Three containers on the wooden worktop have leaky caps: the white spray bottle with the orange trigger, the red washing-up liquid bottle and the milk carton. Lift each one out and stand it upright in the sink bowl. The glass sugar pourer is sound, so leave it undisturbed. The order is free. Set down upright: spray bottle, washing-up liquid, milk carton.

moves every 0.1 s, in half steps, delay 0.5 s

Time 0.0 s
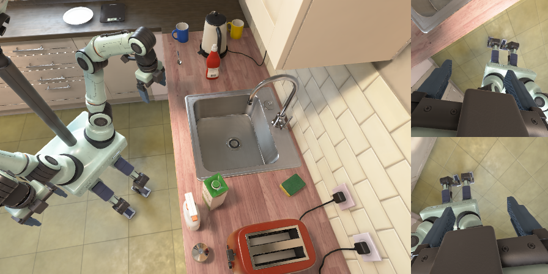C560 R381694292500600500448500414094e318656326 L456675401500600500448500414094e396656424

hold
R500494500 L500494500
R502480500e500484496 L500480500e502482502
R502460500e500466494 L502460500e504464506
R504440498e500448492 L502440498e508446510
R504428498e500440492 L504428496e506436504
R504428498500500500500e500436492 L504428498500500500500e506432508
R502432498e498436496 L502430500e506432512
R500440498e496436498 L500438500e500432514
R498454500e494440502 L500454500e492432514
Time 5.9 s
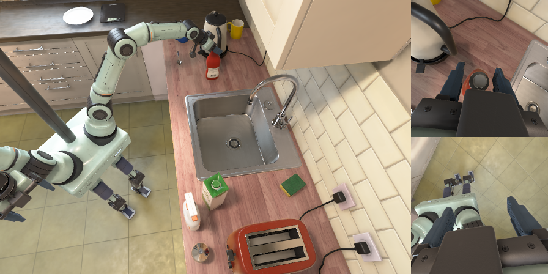C560 R381675292500600500448500414094e317637324 L523701498558572538554500416052e425648437

hold
hold
hold
hold
hold
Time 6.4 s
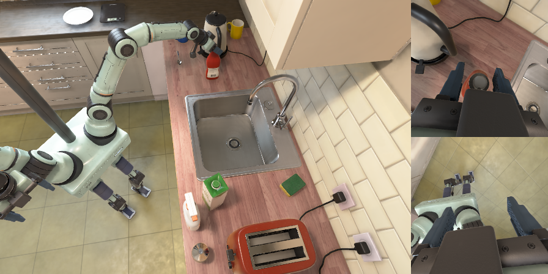C560 R381675292500600500448500414094e317637324 L523701498558572538554500416052e425648437

L500488500
L500476500
L500458500
L500444500
L498444498
L498452498
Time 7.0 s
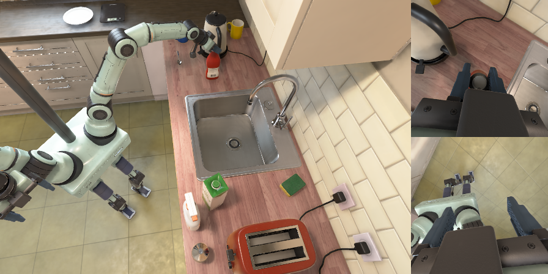C560 R381675292500600500448500414094e317637324 L523701498558572538554500416032e425648437

L498468498
hold
hold
hold
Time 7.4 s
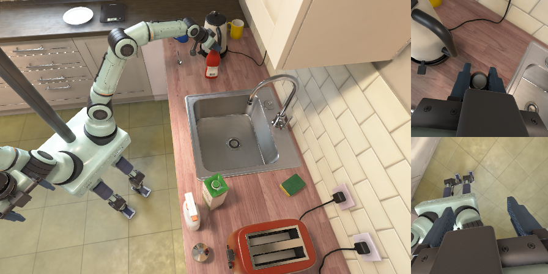C560 R381675292500600500448500414094e317637324 L523697498558572538554500416031e425648437

hold
L500494484500502500500
L499494466500506500500
L501492438500510500500
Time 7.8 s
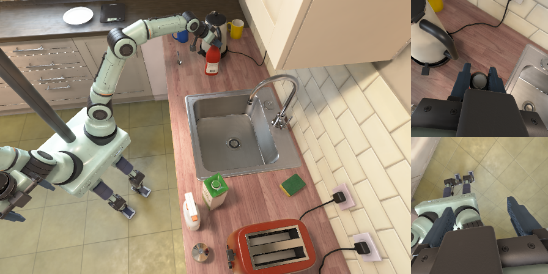C560 R381675292500600500448500414094e317637324 L523691498558572538554500416031e425648437

L502492412500514500500
L504490388500518500500
L505490370498520500500
L507490360498520500500
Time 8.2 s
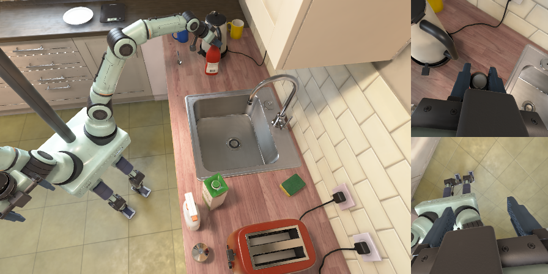C560 R381675292500600500448500414094e317637324 L523691498558572537554500416031e425648437

L509494356498518500500
L511500354500516500500
L511508356500514500500
L509520362500514500500
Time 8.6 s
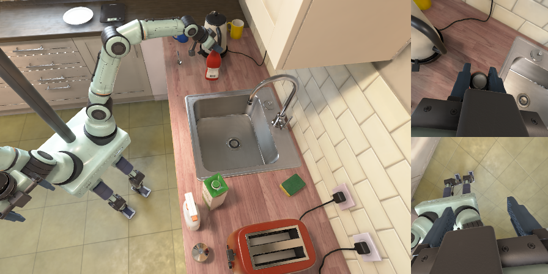C560 R381675292500600500448500414094e317637324 L524690485561572533547500412031e420645434

L505536370500512500500
L504560388500512500500
L502584406500510500500
L503608430
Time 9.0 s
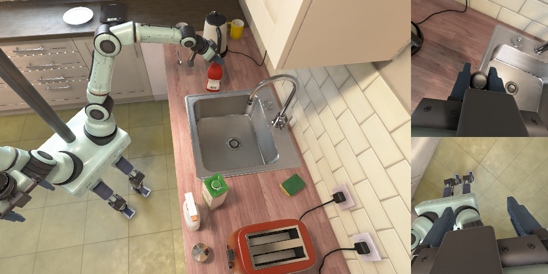C560 R381675292500600500448500414094e317637324 L525690463564572527539500408031e415641432

L503624450498506500500
L501632468
L500636480
L498630488
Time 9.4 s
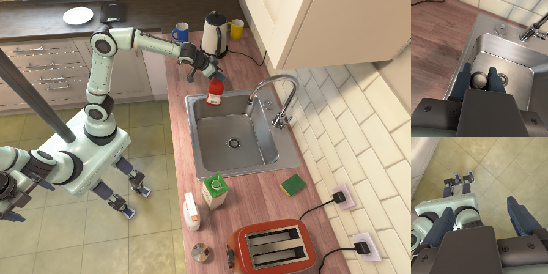C560 R381675292500600500448500414094e317637324 L526696443566572523533500406031e414640430

L498620490500502502500
L498602494
L498584496
L498562498500500500500e534522501
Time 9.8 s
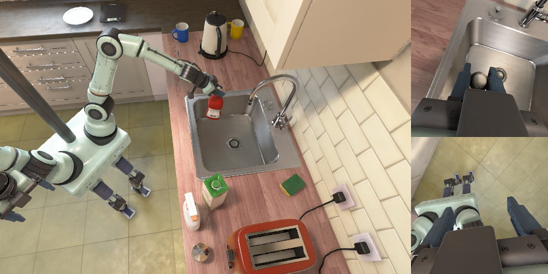C560 R381675292500600500448500414094e317637324 L527715435567572521530500405031e419642429

L496544500
L496526500
hold
hold
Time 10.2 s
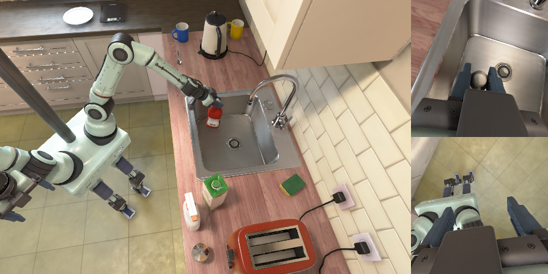C560 R381675292500600500448500414094e317637324 L527734434566572520529500404030e427646428

hold
hold
hold
L500502500
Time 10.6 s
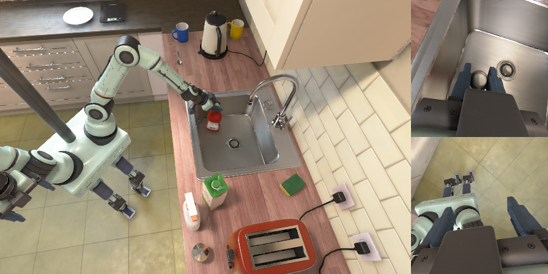C560 R381675292500600500448500414094e317637324 L527741434566572520529500404030e432649428

L500506500
L500512500
L498512500
L498514500
L498498500
hold
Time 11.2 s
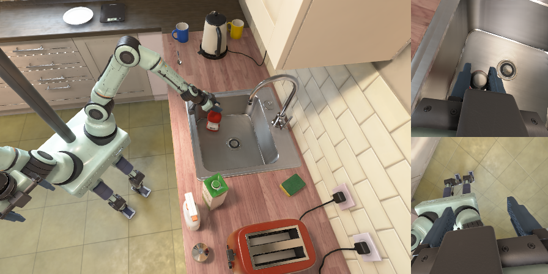C560 R381675292500600500448500414094e317637324 L527742434566572520529500404030e432650428

hold
hold
hold
hold
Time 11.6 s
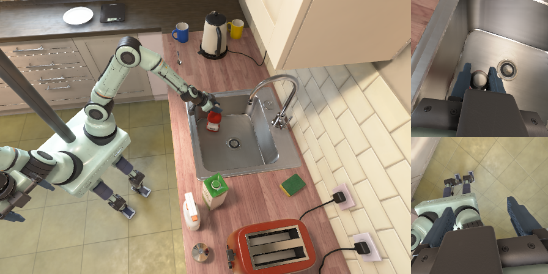C560 R381675292500600500448500414094e317637324 L527743434567572520529500404030e433650428

L500500500500500500522
hold
hold
hold
hold
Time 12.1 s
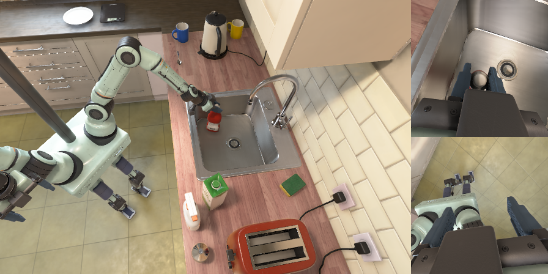C560 R381675292500600500448500414094e317637324 L527743434566572520529500404030e433650428

hold
hold
hold
hold
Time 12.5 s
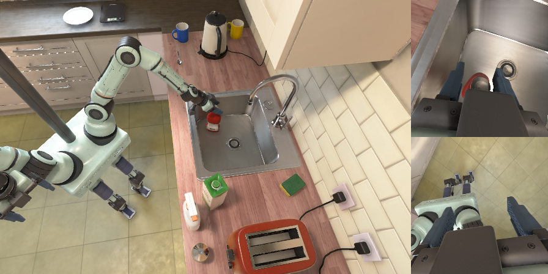C560 R381675292500600500448500414094e317637324 L527743434566572520529500404052e433650428

hold
hold
hold
hold
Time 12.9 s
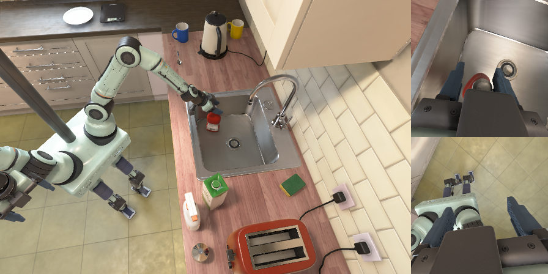C560 R381675292500600500448500414094e317637324 L527743434566572520529500404052e433650428

L488486496502500500540
L476472492500500500540
L466462487500500500527
L464458479
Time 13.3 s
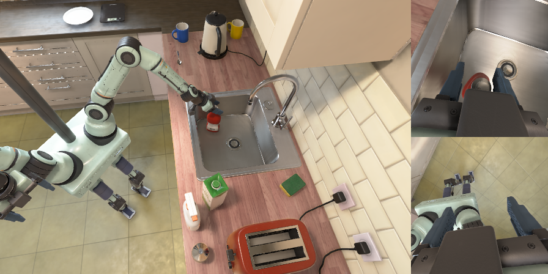C560 R381675292500600500448500414094e317637324 L527743434566572520529500404052e433650428

L471456459500500502500
L481450432500502504500
L488442398498504508500
L493434370498508510500
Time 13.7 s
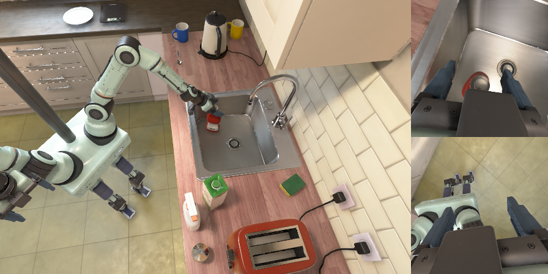C560 R381675292500600500448500414094e317637324 L526741433566572520529500404092e431649428

L495426352496514510500
L495424342498524510500
L491424340498538510500
L489424338498550508500
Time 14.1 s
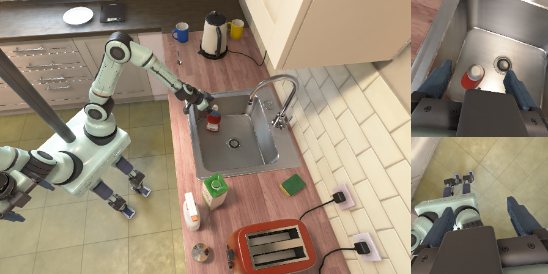C560 R381675292500600500448500414094e317637324 L521734428566572520529500404094e425645428

L487422336498562506500
L487420334500570504500
L485420334500578504500
L483420334502584504500
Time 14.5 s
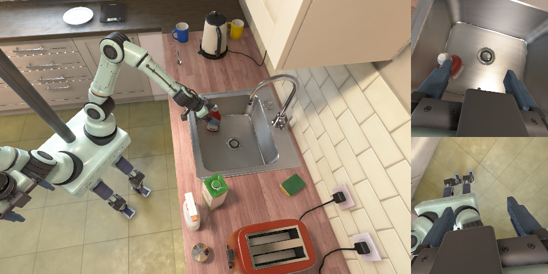C560 R381675292500600500448500414094e317637324 L520724407563576515523500403094e423643425

L481420336500588502500
L479418336500590500500
L477420338498590498500
L477420342498588498500
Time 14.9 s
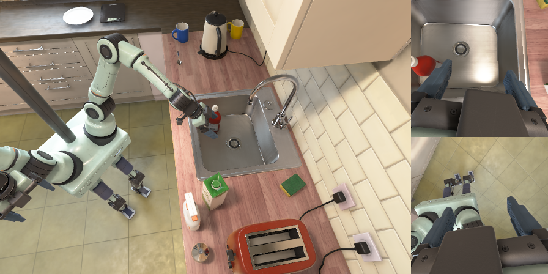C560 R381675292500600500448500414094e317637324 L518712382562578496494500400094e422642423

L477426358496580496500
L480436378494570496500
L484450406494554496500
L489464432494540496500
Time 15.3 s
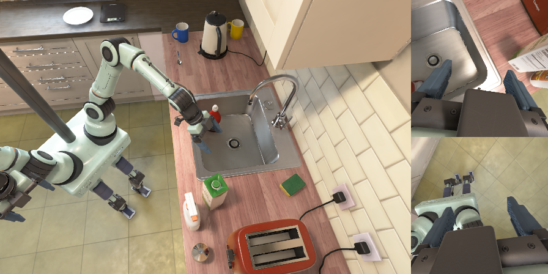C560 R381675292500600500448500414094e317637324 L516699357553580471451500413094e426644420

L493478458
hold
hold
hold
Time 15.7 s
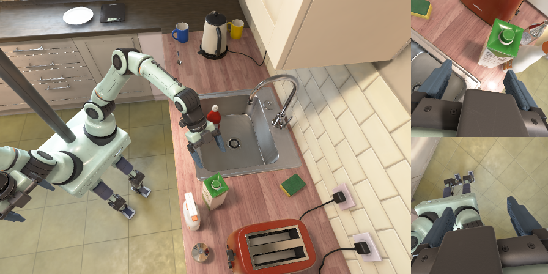C560 R381675292500600500448500414094e317637324 L512687334536579449419500442094e435650413

hold
L504508490
L510518478
L515536462e526526475
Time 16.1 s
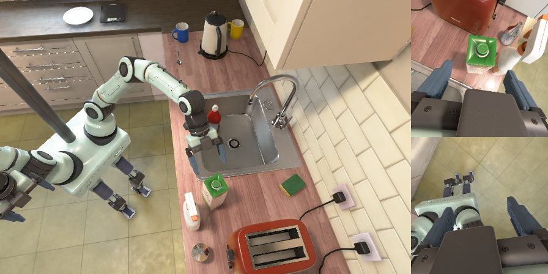C560 R381675292500600500448500414094e317637324 L511683325528577442410500457094e440653408

L521552454
L525566447
L527572447
L525568447
L521562454
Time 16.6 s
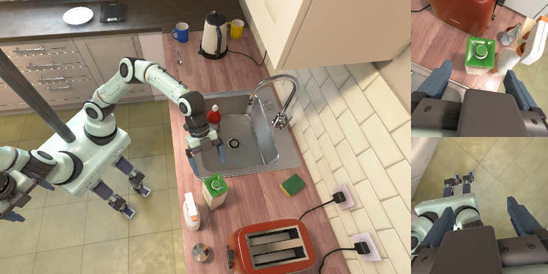C560 R381675292500600500448500414094e317637324 L511683324528577442410500457094e440654407

L517550462
L513536472
L508522484
L504510492
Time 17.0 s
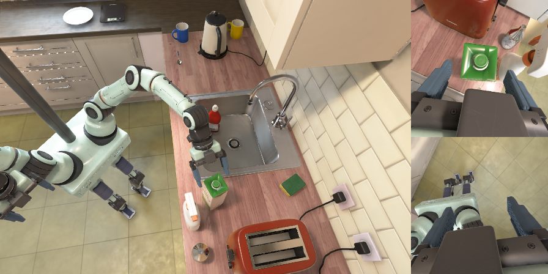C560 R381675292500600500448500414094e317637324 L514692316527577442410500457094e445659402

hold
hold
hold
L500500500500500500472
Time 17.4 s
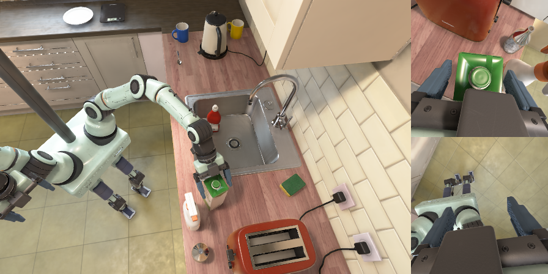C560 R381675292500600500448500414094e317637324 L517701309527577442410500457094e449665396

hold
hold
hold
hold
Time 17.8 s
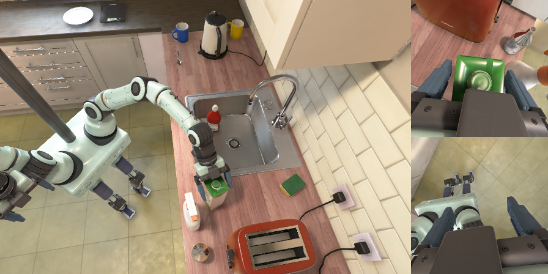C560 R381675292500600500448500414094e317637324 L518702308528577442410500457094e449665395

hold
L500490500
L500476500
L500460500
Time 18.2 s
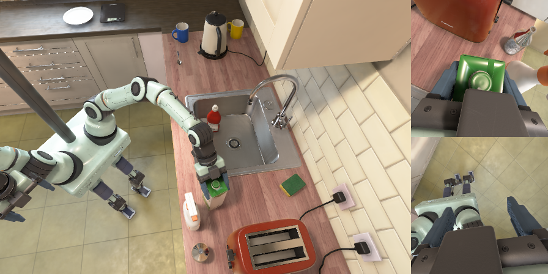C560 R381675292500600500448500414094e317637324 L518702308528577442410500457069e449665395

L500442500
L496440500
L496446502
L498464502
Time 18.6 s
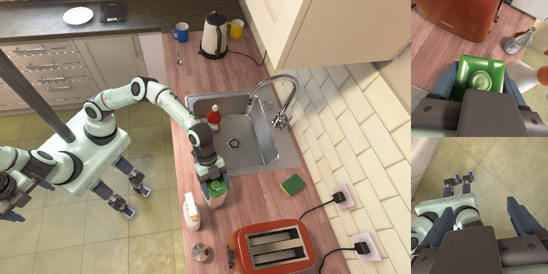C560 R381675292500600500448500414094e317637324 L518702308527577442410500457069e449665395

L498476502
hold
hold
hold
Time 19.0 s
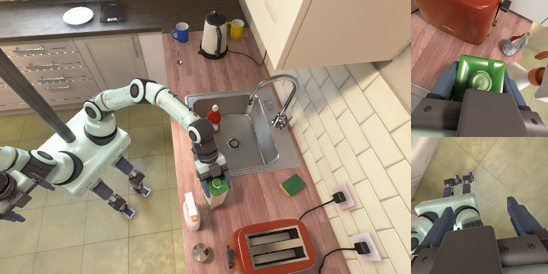C560 R381675292500600500448500414094e317637324 L518695308527577442410500457069e449665393

hold
hold
L498492502
hold
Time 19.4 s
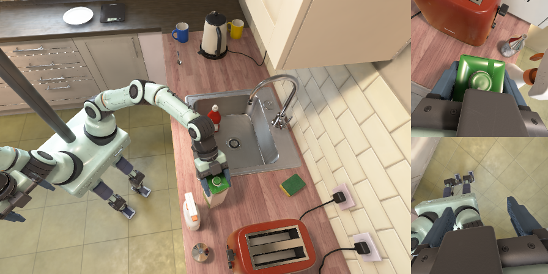C560 R381675292500600500448500414094e317637324 L518692308527577442410500457069e448665392

hold
hold
L498496502
hold
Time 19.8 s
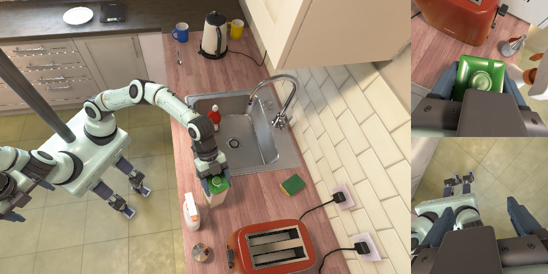C560 R381675292500600500448500414094e317637324 L518692308528577442410500457069e448665392

L500496504
L502494518
L507494536500498500500
L511492566500494500500
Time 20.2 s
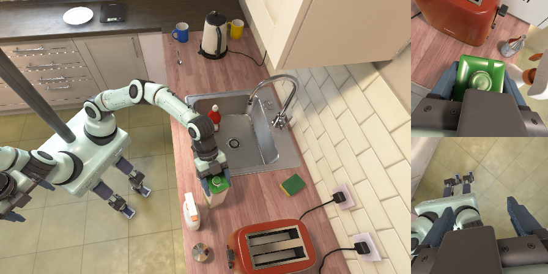C560 R381675292500600500448500414094e317637324 L518692308528577442410500457069e448665392

L518492592500488500500
L522494618500484500500
L527496635500480500500
L527498645502474500500
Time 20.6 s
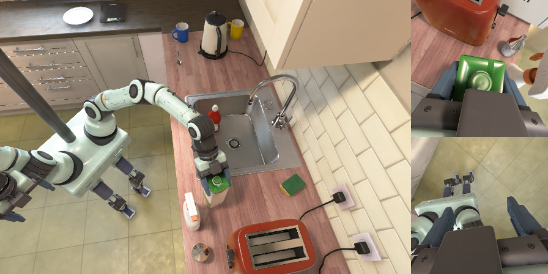C560 R381675292500600500448500414094e317637324 L518692309528577442410500457069e448665392

L527500649502470500500
L525502652502468500500
L523504652500466500500
L523508654500464500500
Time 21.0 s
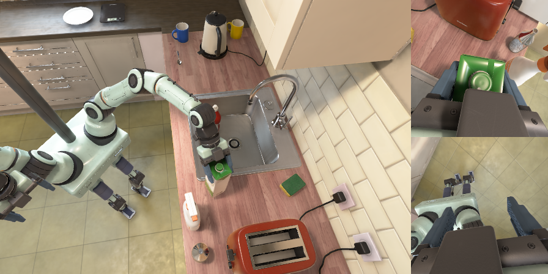C560 R381675292500600500448500414094e317637324 L521692323531576443412500452069e447661402

L521512652500462500500
L521522652502462500500
L517532646502462500500
L513550636502466500500
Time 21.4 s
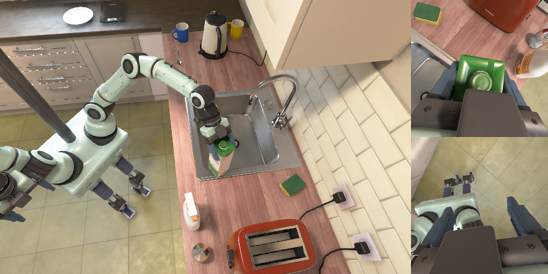C560 R381675292500600500448500414094e317637324 L526693346539577449421500439069e441654415

L508570622500470500500
L504592604500476500500
L500610588500480502500
L496622574502484502500
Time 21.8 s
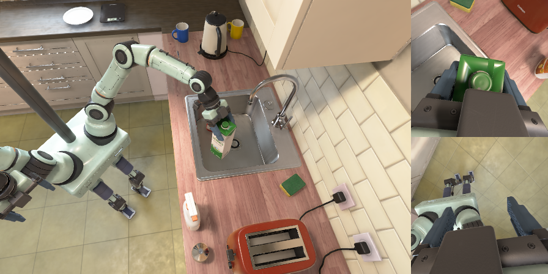C560 R381675292500600500448500414094e317637324 L530695369549576458435500424069e433649424

L493628562
L491626550502492500500
L493620538
L493604526500496500500
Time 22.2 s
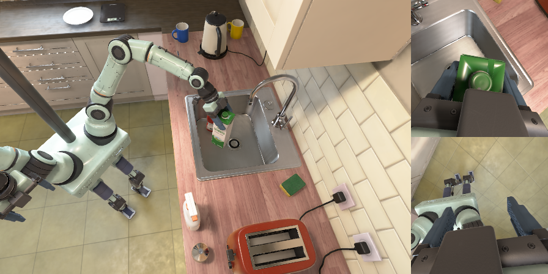C560 R381675292500600500448500414094e317637324 L531707388555576466447500415069e429647428

L494588516
L496566510
L496544504
L496524502
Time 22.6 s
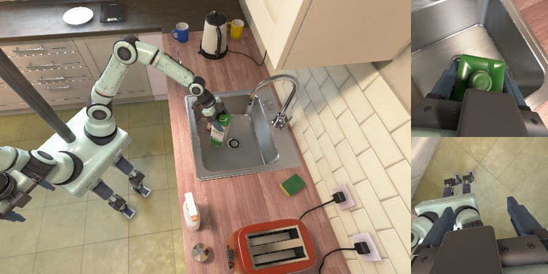C560 R381675292500600500448500414094e317637324 L531727397557576470453500412069e431650431

hold
hold
hold
hold
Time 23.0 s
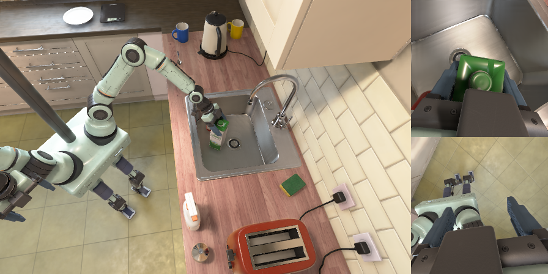C560 R381675292500600500448500414094e317637324 L531742400558576471454500411069e436655434

L498500500
L498504500
L498510500
L498496500
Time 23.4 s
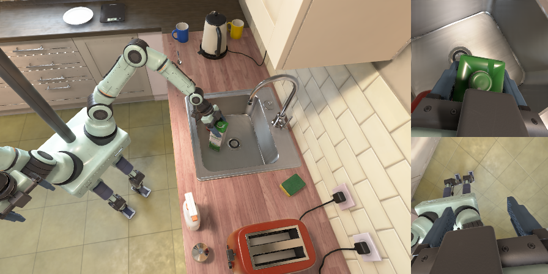C560 R381675292500600500448500414094e317637324 L530744400557576471454500411069e438656434

hold
hold
hold
hold
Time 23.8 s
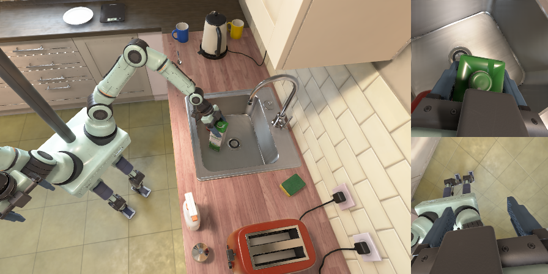C560 R381675292500600500448500414094e317637324 L530744400557576471454500411069e438656434

hold
L500500500500500500525
hold
L500502500
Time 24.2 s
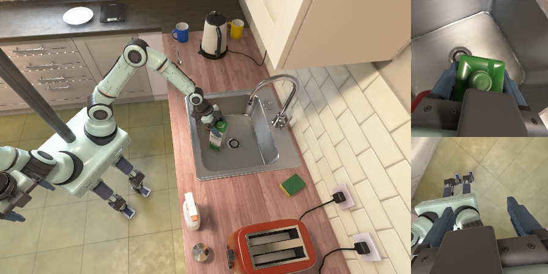C560 R381675292500600500448500414094e317637324 L530745400557576471454500411069e438656434

hold
hold
hold
hold
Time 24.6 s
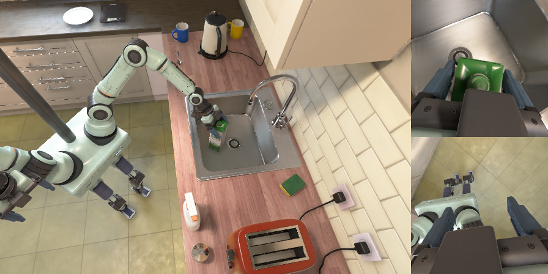C560 R381675292500600500448500414094e317637324 L530744400558576471454501411094e438656434

hold
hold
hold
L500502500
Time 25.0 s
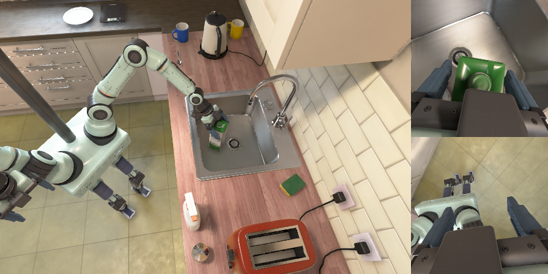C560 R381675292500600500448500414094e317637324 L530744400557576471454500411094e438656434

hold
hold
hold
L498498502
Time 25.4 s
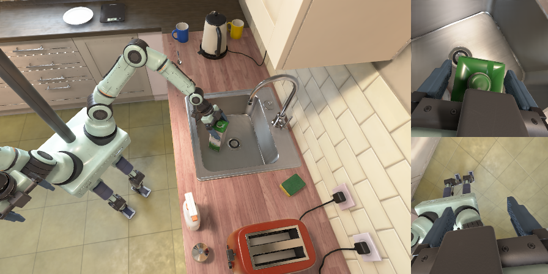C560 R381675292500600500448500414094e317637324 L530744400557576471454500411094e438656434

L490486506
L478470510
L462448519
L450432523
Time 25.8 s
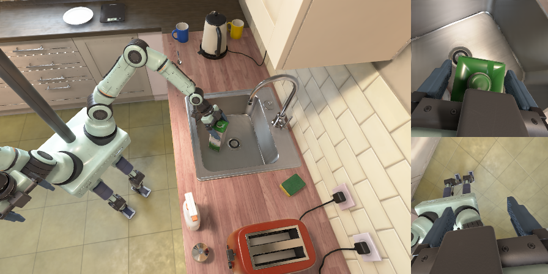C560 R381675292500600500448500414094e317637324 L530745400557576471454500411094e438656434

L448426519500504504500
L452428503502510506500
L459428467508526514500
L465424429512542520500
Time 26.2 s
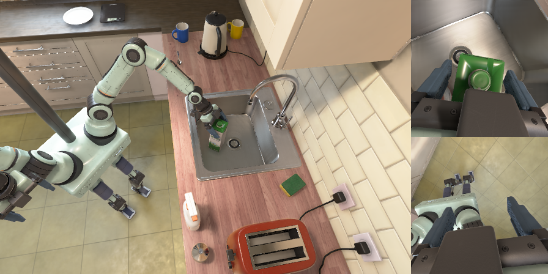C560 R381675292500600500448500414094e317637324 L529742401557576471454500411094e436655435

L468420395518556524500
L469418375518562522500
L469418363516558516500
L469418357508552508500
